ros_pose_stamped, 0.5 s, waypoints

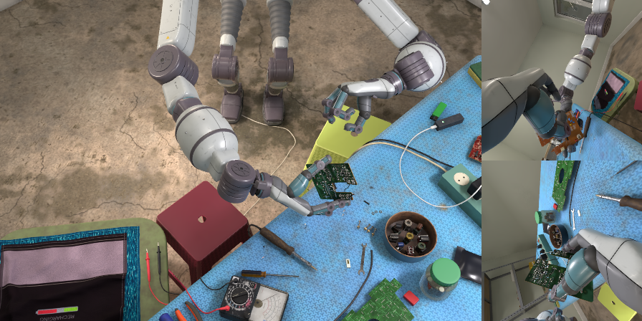R 950 235 158, -50 85 17, 51 45 -74, 99, tips 21 -1 155, 30 124 155, 5 113 155. L 800 248 192, 70 -40 -60, 1 84 -54, 20, tips 24 -29 133, 25 -84 135, 8 -54 93. Camera 1746 44 1397, -56 -3 -83, -6 100 0
right_pose: {position: {x: 0.9498, y: 0.2352, z: 0.1582}, orientation: {x: -0.521, y: -0.381, z: -0.074, w: 0.760}}
right_gripper: {position: 0.0994}
right_thumb: {thumb_x: 0.0211, thumb_y: -0.0012, thumb_z: 0.1545}
right_index: {index_x: 0.0299, index_y: 0.1238, index_z: 0.1555}
right_middle: {middle_x: 0.0054, middle_y: 0.1134, middle_z: 0.1548}
left_pose: {position: {x: 0.7996, y: 0.2479, z: 0.1918}, orientation: {x: -0.103, y: 0.888, z: -0.265, w: 0.361}}
left_gripper: {position: 0.0195}
left_thumb: {thumb_x: 0.0237, thumb_y: -0.0290, thumb_z: 0.1330}
left_index: {index_x: 0.0255, index_y: -0.0837, index_z: 0.1353}
left_middle: {middle_x: 0.0082, middle_y: -0.0541, middle_z: 0.0932}

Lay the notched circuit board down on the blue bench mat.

right_pose: {position: {x: 0.9414, y: 0.2338, z: 0.1443}, orientation: {x: -0.522, y: -0.527, z: -0.126, w: 0.659}}
right_gripper: {position: 0.0846}
right_thumb: {thumb_x: 0.0235, thumb_y: 0.0274, thumb_z: 0.1566}
right_index: {index_x: 0.0288, index_y: 0.1035, index_z: 0.1592}
right_middle: {middle_x: 0.0056, middle_y: 0.1084, middle_z: 0.1545}
left_pose: {position: {x: 0.7787, y: 0.2180, z: 0.1780}, orientation: {x: -0.127, y: 0.848, z: -0.145, w: 0.494}}
left_gripper: {position: 0.0129}
left_thumb: {thumb_x: 0.0240, thumb_y: -0.0335, thumb_z: 0.1333}
left_index: {index_x: 0.0254, index_y: -0.0810, index_z: 0.1353}
left_middle: {middle_x: 0.0082, middle_y: -0.0541, middle_z: 0.0931}
